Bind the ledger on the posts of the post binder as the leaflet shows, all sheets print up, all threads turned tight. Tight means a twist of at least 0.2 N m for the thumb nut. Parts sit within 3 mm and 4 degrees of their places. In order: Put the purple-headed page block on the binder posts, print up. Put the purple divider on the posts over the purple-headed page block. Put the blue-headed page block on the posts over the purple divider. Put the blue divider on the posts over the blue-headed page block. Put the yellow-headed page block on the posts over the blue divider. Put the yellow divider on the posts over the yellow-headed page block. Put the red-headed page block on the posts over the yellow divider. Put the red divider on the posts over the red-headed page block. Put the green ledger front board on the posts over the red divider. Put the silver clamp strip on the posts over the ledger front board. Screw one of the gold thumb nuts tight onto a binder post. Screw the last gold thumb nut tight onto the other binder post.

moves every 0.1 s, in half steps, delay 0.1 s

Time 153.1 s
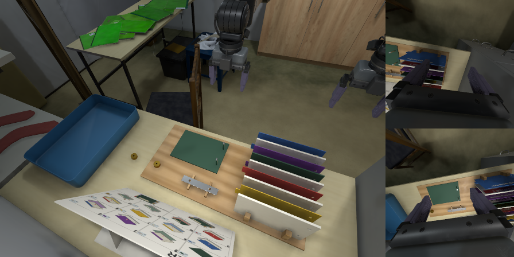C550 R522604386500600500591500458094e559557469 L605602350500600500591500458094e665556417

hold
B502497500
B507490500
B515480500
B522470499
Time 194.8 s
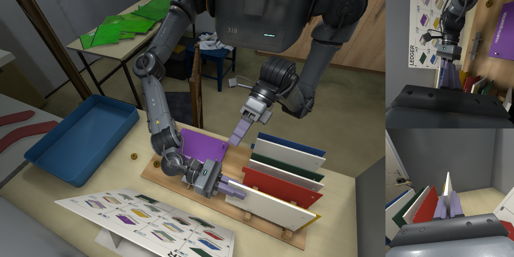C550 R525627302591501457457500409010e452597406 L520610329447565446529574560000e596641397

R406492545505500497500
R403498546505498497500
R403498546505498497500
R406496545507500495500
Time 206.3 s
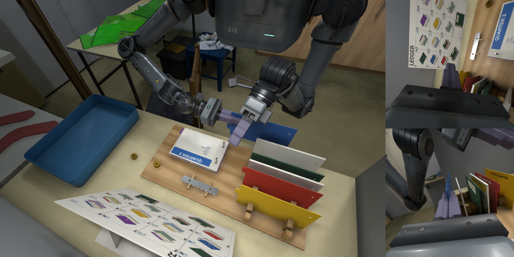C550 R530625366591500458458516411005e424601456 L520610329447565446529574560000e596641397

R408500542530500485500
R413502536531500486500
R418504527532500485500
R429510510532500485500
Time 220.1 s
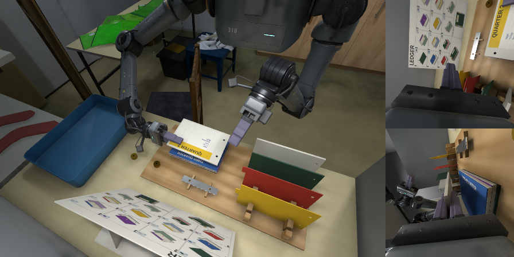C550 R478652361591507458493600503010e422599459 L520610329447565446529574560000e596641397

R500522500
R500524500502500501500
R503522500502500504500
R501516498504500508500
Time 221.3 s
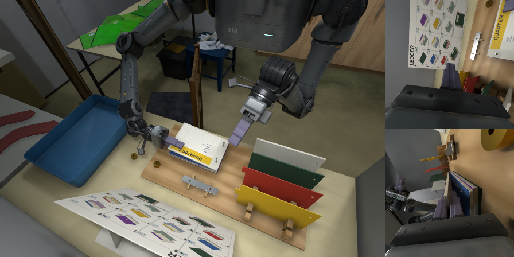C550 R479659361590514459487599506010e423599456 L520610329447565446529574560000e596641397

hold
hold
hold
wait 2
R489500504502500504500
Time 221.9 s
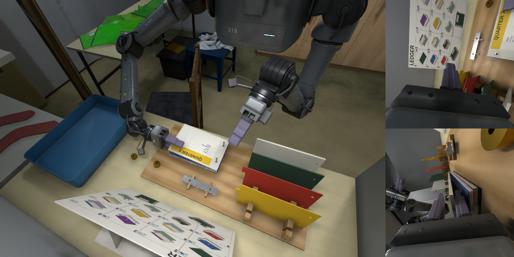C550 R479659361590514459487599506027e423599456 L520610329447565446529574560000e596641397

R477500510504500511500
R461498517508502519500
R449496523510502523500
R451484523504500524500
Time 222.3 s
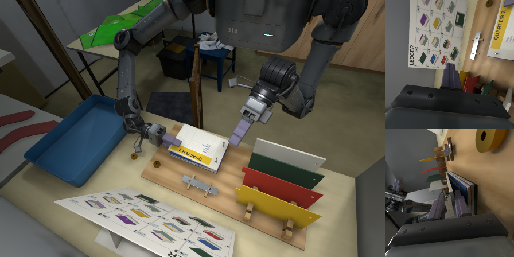C550 R474659363588523459480597509027e420595459 L520610329447565446529574560000e596641397

R466470514495498522500
R490460497485496516500
R513458480476494511492
R530464465469492511500
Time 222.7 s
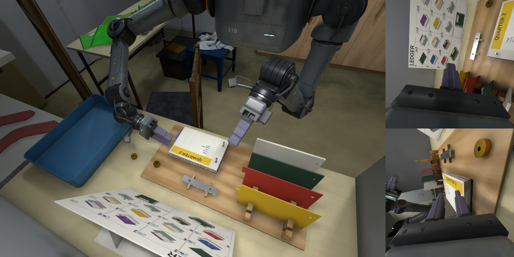C550 R467653366584535458464593506027e416587463 L519610329447565446529574560000e596641397

R538470458465492508500
R540474455465494508500
R540474455465494508500e505506474
R540474455465494508500
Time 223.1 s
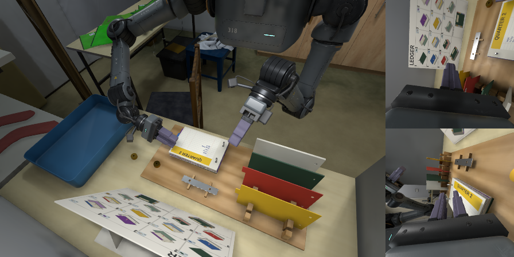C550 R474646357584530455458589480019e417588460 L520610329447565446529574560000e596641397

R537474456465494508500
R539478457465494508500
R537484456467494510500
R535492456467494510500
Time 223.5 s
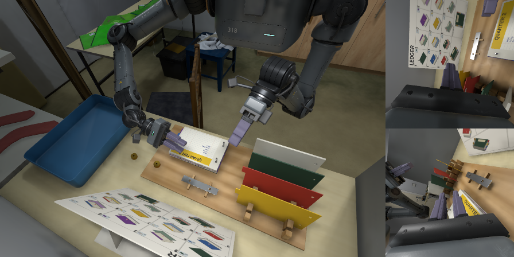C550 R483640347585523452454577456019e419590453 L520610329447565446529574560000e596641397

R535496456465494508500
R535500456465492508500
R535500456465492508500
R535498456465494508500
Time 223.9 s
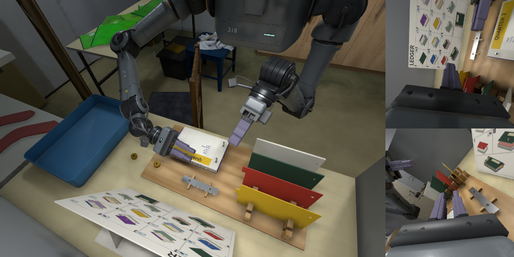C550 R491639337586516452453559435019e423593444 L520610329447565446529574560000e596641397

R535500456465494508500
R535500456467494510500
R536500457467494510500
R536502457465494508500
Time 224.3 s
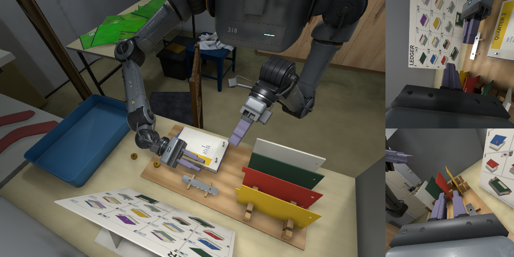C550 R499639328588509453453536419019e429597433 L520610329447565446529574560000e596641397

R539504460467494507500
R550508463469494506500
R557512466474496507500
R551510474479498507500
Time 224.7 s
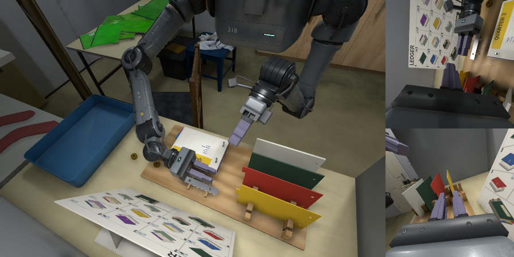C550 R508640319590502456456512411019e439600422 L520610329447565446529574560000e596641397

R536508483486498504500
R516506492
R504502498497500500500
hold
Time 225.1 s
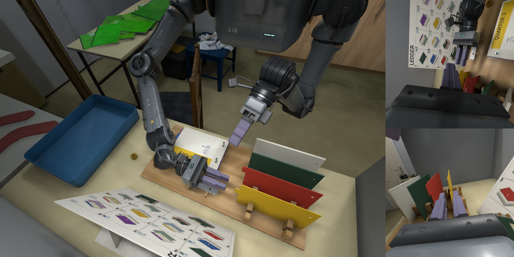C550 R517642314591500458458500409019e445602416 L520610329447565446529574560000e596641397

hold
R521500489
R546500477
R569500468
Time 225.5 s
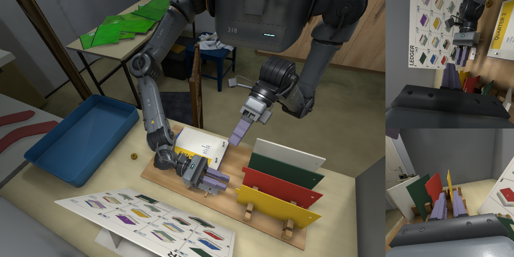C550 R518642314591500458458500409019e446602415 L519610329447565446529574560000e596641397

R578500462
R569500468
R553500475
R527500488
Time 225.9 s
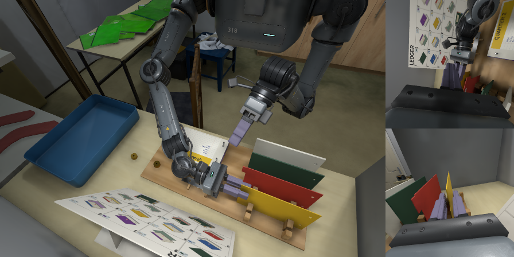C550 R534642306591500458458500409019e458604407 L520610329447565446529574560000e596641397

hold
hold
R500500500502500501481
R501500498
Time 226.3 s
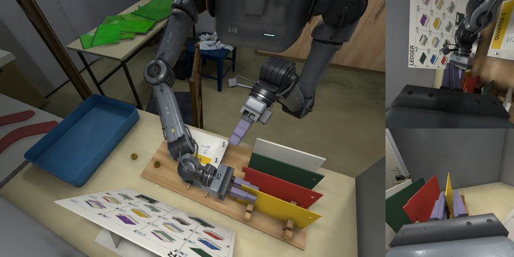C550 R537642305591500458458500409019e461604406 L520610329447565446529574560000e596641397

hold
hold
hold
hold
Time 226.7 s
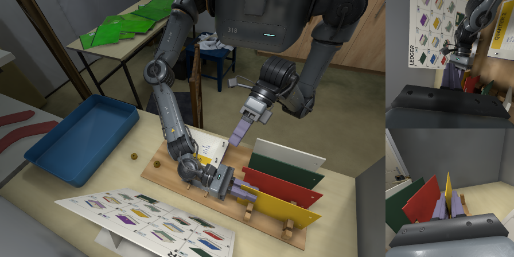C550 R538642305591501458458500409006e461604406 L520610329447565446529574560000e596641397

hold
hold
R497484500
R493466502
R484444508
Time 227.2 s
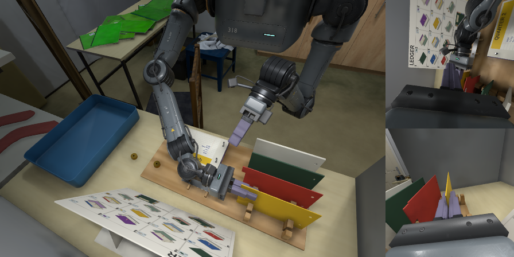C550 R537641305591501458458500409006e460603406 L520610329447565446529574560000e596641397

R470432515
R450444524501500498500
R431464532502500497500
R418480540507498495500
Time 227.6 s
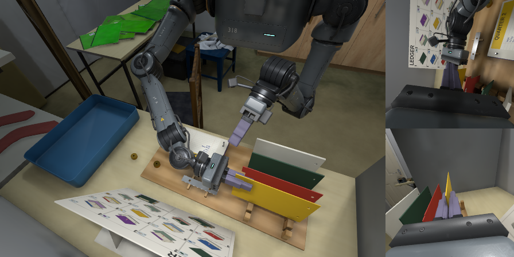C550 R531628308590501457457501410006e448597410 L520610329447565446529574560000e596641397

R410490543512498491500
R407498544517500491500
R407500544520500490500
R406498545521500489500
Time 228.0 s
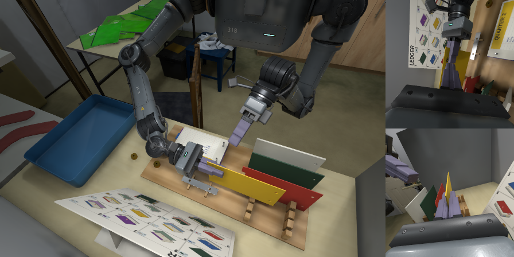C550 R511625317591500457458511410006e435595422 L520610329447565446529574560000e596641397

R409498545521500489500
R417500544523498490500
R430504544524500489500
R450506544528502487500
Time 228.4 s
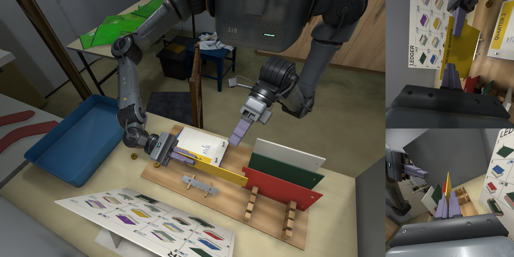C550 R491625327591501458459530414006e427592433 L520610329447565446529574560000e596641397

R468510546531500486500
R476512547534500486500
R480514545534502486500
R481514546534502486500
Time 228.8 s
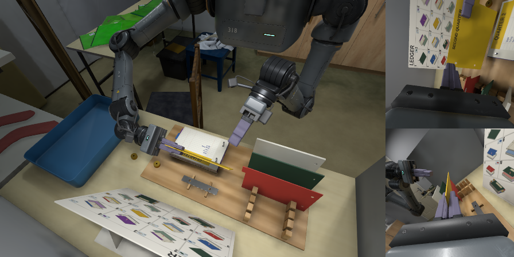C550 R482627337590502457463553424006e422592444 L520610329447565446529574560000e596641397

R483516545534502486500
R487520539534500486500
R492522532533500488500
R499528527534500486500
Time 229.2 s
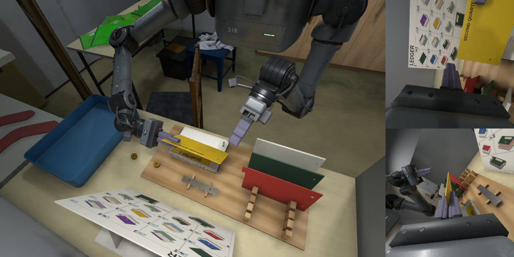C550 R478631347590504457469575441006e420592452 L520610329447565446529574560000e596641397

R500530526534502486500
R503532525534502486500
R501530524532502485500
R501530524532502485500
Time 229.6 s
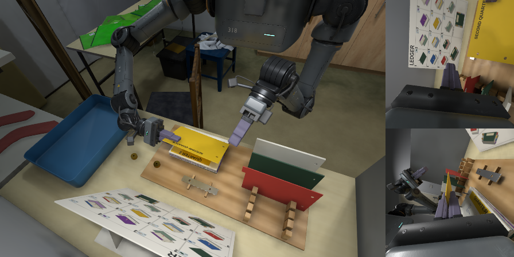C550 R478637353590506457477590464006e420594456 L520610329447565446529574560000e596641397

R501530524534500486500
R501530524534500486500
R503532522531502486500
R501532518524502489500
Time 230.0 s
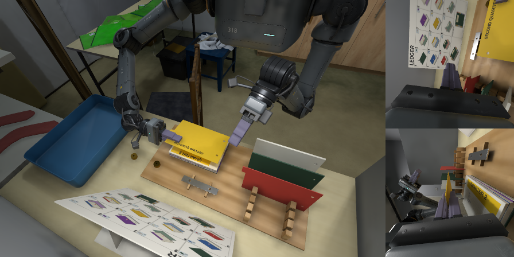C550 R478644358590507458487599489006e421596459 L520610329447565446529574560000e596641397

R502530514518500494500
R501522506510500497500
R500516500
R502508501
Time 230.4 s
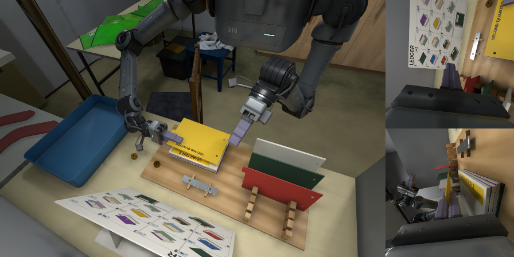C550 R479650361590508458493600503006e422598460 L520610329447565446529574560000e596641397

hold
hold
R498500499
hold
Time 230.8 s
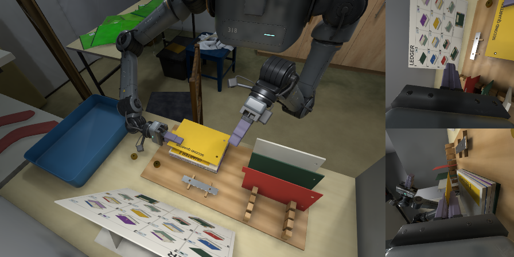C550 R479651361590508458493600503006e422599460 L520610329447565446529574560000e596641397

R500504500
R498510499501500498500
R498518499
R500522500
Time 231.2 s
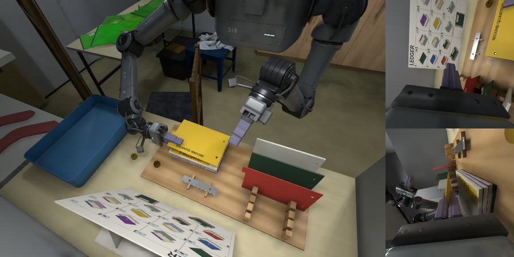C550 R478653361590508458493600504006e422599459 L520610329447565446529574560000e596641397

R501520498500500503500
R501516498501500506500
R500510500504500508500
R500502500505500509500
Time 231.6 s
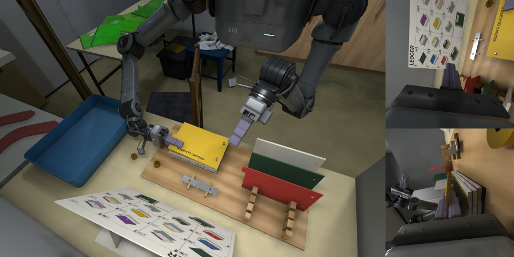C550 R479657361590510458490599504006e423600457 L520610329447565446529574560000e596641397

R500498500
R500500500500500503500
hold
hold
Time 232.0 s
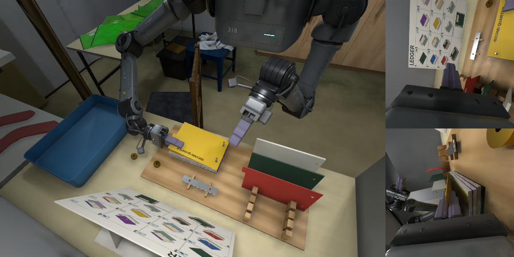C550 R479657361590515458486599506006e422599457 L520610329447565446529574560000e596641397

R500500500500500500521
hold
hold
hold
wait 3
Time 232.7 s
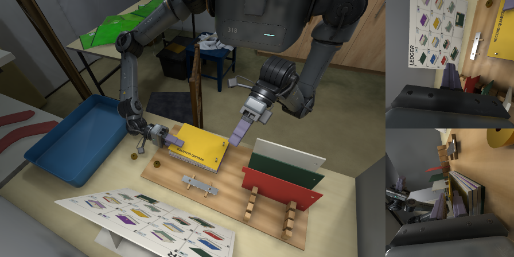C550 R479657361590515458486599506026e422599457 L520610329447565446529574560000e596641397

hold
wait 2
R488498506503500505500
R474498510507500511500
R457500519508500516500
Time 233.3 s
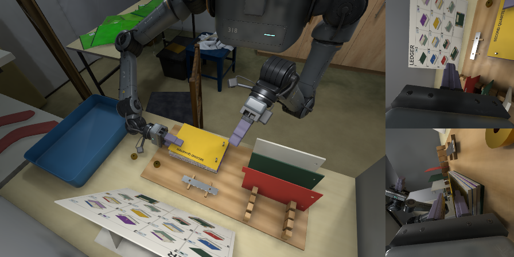C550 R477657362589518459484598508027e422598458 L520610329447565446529574560000e596641397

R446498526510500520500
R446492526507500521500
R454484523501500518500
R477468513489498514500
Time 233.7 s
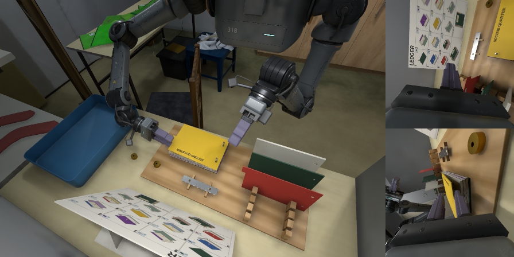C550 R466656367585533460470594513027e418590462 L520610329447565446529574560000e596641397

R506454502477494513492
R535460492470494512500
R554470486467494510500
R563476488465492508500
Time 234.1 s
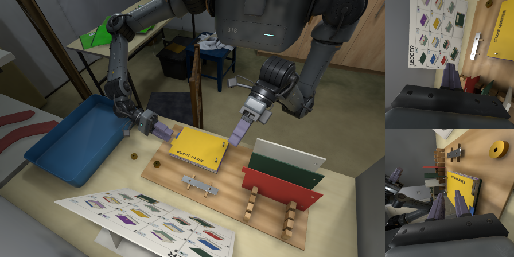C550 R469648367584533456460592494027e416585467 L520610329447565446529574560000e596641397

R566476488464492507500
R564476487464494507500
R564476487464494510500
R563478488464494510500e503508487
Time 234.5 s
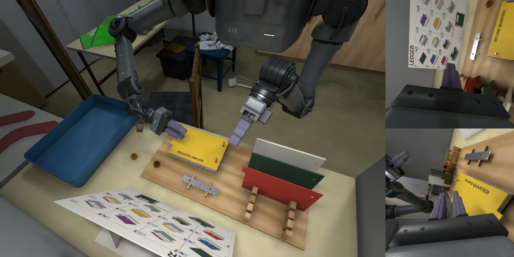C550 R483642364584526453456584468019e416587468 L520610329447565446529574560000e596641397

R561482490465492508500
R557490492465492508500
R556496493465494508500
R555500495465494508500
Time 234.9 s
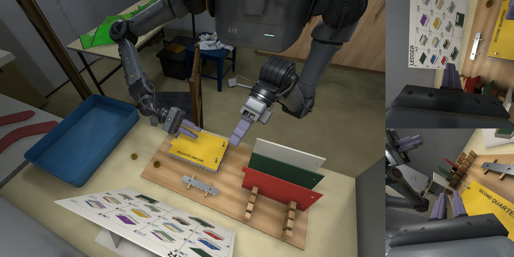C550 R497639362585519452453568444019e417590464 L520610329447565446529574560000e596641397

R555500495465494508500
R555500495464494510500
R557500496464492510500
R554500496465492508500
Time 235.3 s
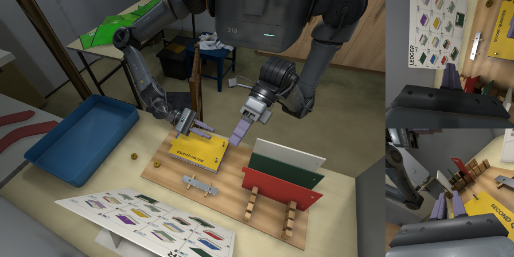C550 R509639361587512452452547426019e420595460 L520610329447565446529574560000e596641397

R554500496465494508500
R555500495465494508500
R557502492465492508500
R562508485468494508500
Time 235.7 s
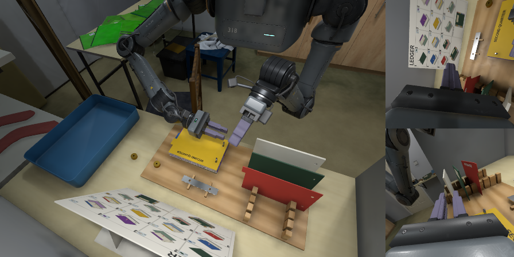C550 R522639360589505454454522414019e424600454 L520610329447565446529574560000e596641397

R566512478471494508500
R555512479478496505500
R536508483486498504500
R519506492
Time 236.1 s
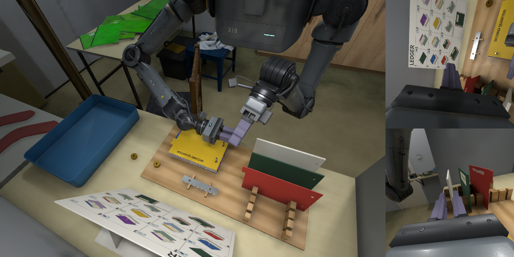C550 R534641356590500457457502410019e430607445 L520610329447565446529574560000e596641397

R504502498499500502500
hold
hold
R521498489
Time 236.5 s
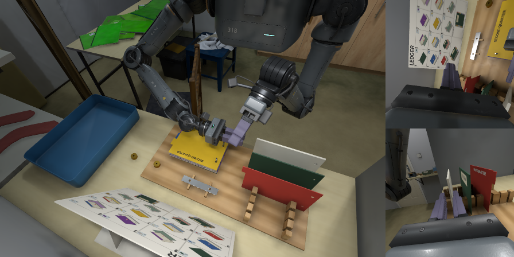C550 R536642355591500458458500409019e432608443 L520610329447565446529574560000e596641397

R546500477
R567500466
R578500462e546520445
R572498467
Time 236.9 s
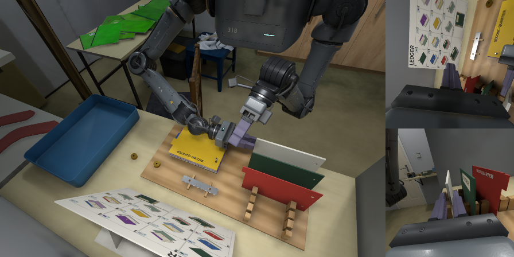C550 R547642350591500458458500409019e437611437 L520610329447565446529574560000e596641397

R551500477500500500500
R526500487
hold
hold
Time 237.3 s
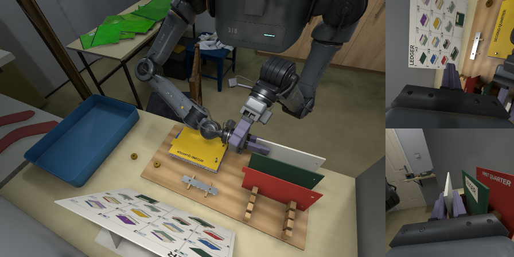C550 R557642345591500458458500409019e445613428 L520610329447565446529574560000e596641397

R499500502500500500481
hold
R501502498
hold
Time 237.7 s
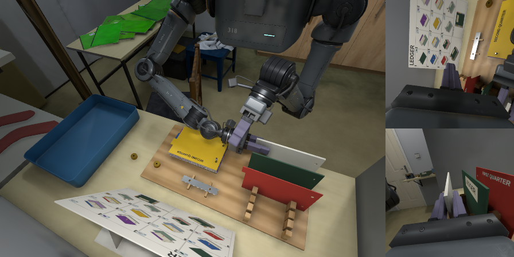C550 R557642345591500458458500409012e445613429 L520610329447565446529574560000e596641397

R500500500
hold
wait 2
R497486500
R492468504
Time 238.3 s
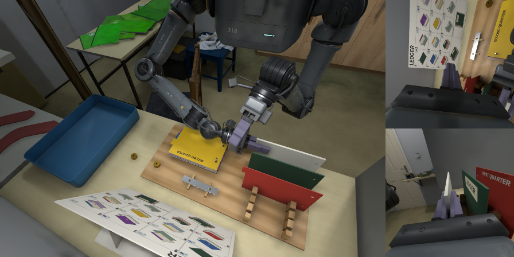C550 R557642345591500458458500409010e445614428 L520610329447565446529574560000e596641397

R484442508
R473430512
R453442521500500497500
R432462531504500495500
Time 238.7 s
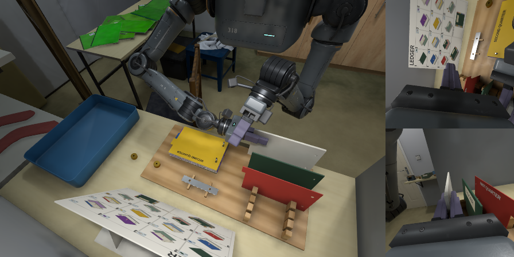C550 R552629348591501458458500409010e439609430 L520610329447565446529574560000e596641397

R418480540511500493500
R411490545517500491500
R409496545526500487500
R408498542530498485500
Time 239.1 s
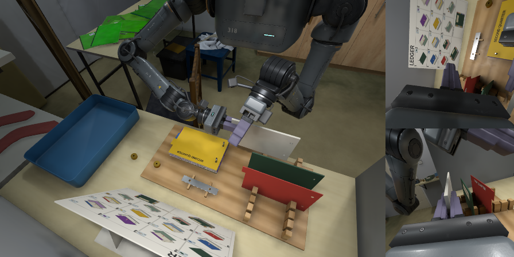C550 R533625356590500457458512410010e427602444 L520610329447565446529574560000e596641397

R408498542531498484500
R408498542531500484500
R412502538531502484500e477462561
R418504530532500485500
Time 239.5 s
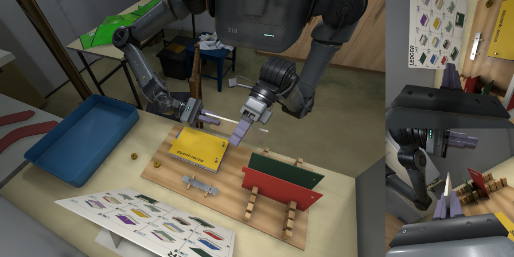C550 R512625366591500458461538416010e420594460 L520610329447565446529574560000e596641397

R430510514532500485500
R440516501533502488500
R448520495533502488500
R449520493533502488500
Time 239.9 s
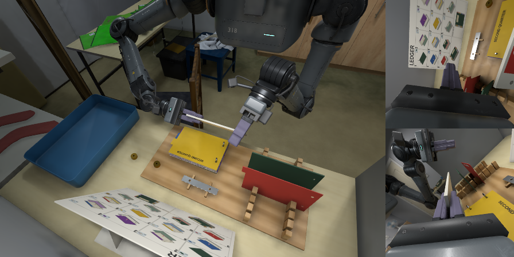C550 R497628369590502457465562430010e417589468 L520610329447565446529574560000e596641397

R452522493534502486500
R458522492534502486500
R467526490534502486500
R477528487534502486500
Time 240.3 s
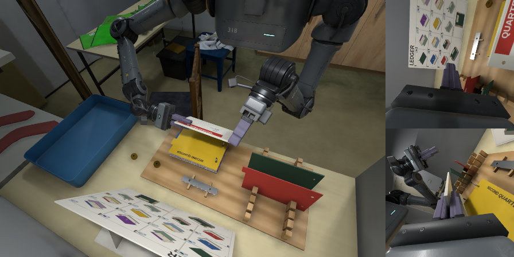C550 R487633367590504457472581449010e417589469 L520610329447565446529574560000e596641397

R481530488534502486500
R483530486534502486500
R484530488532502485500
R483530486532502485500
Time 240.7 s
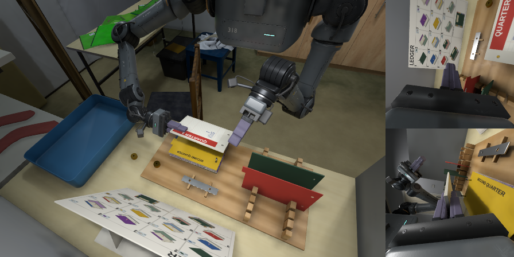C550 R483640364590506457481594473010e418592465 L520610329447565446529574560000e596641397

R484530488534502486500
R484530488531502486500
R486530492524500489500
R491530495519500492500
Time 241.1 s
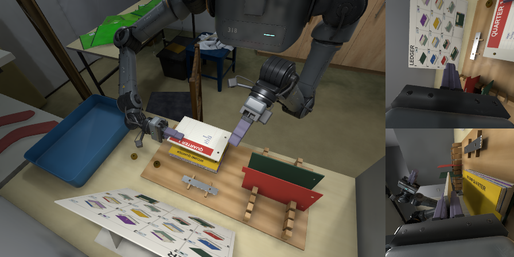C550 R479646361590507458491600497010e420596462 L520610329447565446529574560000e596641397

R495524496
R498516499
R500506500501500498500
hold
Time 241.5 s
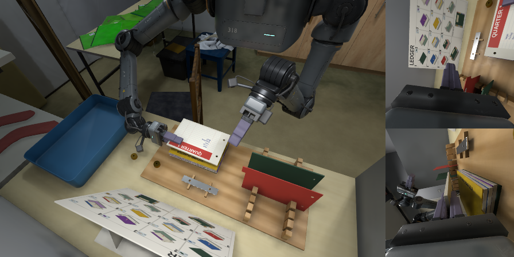C550 R479651361591508458493600503010e422598459 L520610329447565446529574560000e596641397

hold
R501504498
R501510498
R500516500
